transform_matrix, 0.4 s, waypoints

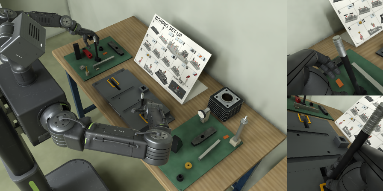R 468 -114 43, -13 28 -95, 71 70 10, 3, tips 12 31 104, 20 45 105, 5 48 105, -9 36 47, -18 35 43. L 507 400 95, 4 -36 -93, -98 15 -10, 32, tips 13 -17 105, 20 -61 106, 5 -62 105, -8 -34 56, -18 -33 50. Base. Camera -51 -797 1162, 40 52 -76, 79 -61 0
right matrix: -0.693 0.708 -0.133 0.468 0.660 0.698 0.277 -0.114 0.289 0.104 -0.951 0.043; gripper: 0.003; thumb: 0.012 0.031 0.104; index: 0.020 0.045 0.105; middle: 0.005 0.048 0.105; ring: -0.009 0.036 0.047; little: -0.018 0.035 0.043
left matrix: -0.179 -0.983 0.043 0.507 -0.922 0.152 -0.356 0.400 0.343 -0.103 -0.934 0.095; gripper: 0.032; thumb: 0.013 -0.017 0.105; index: 0.020 -0.061 0.106; middle: 0.005 -0.062 0.105; ring: -0.008 -0.034 0.056; little: -0.018 -0.033 0.050
base: 0.000 0.000 0.000

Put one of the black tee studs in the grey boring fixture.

right matrix: -0.693 0.709 -0.131 0.469 0.661 0.697 0.278 -0.101 0.289 0.106 -0.952 0.043; gripper: 0.000; thumb: 0.013 0.042 0.100; index: 0.018 0.040 0.102; middle: 0.005 0.041 0.102; ring: -0.008 0.036 0.047
left matrix: -0.179 -0.983 0.042 0.507 -0.922 0.152 -0.356 0.400 0.343 -0.102 -0.934 0.094
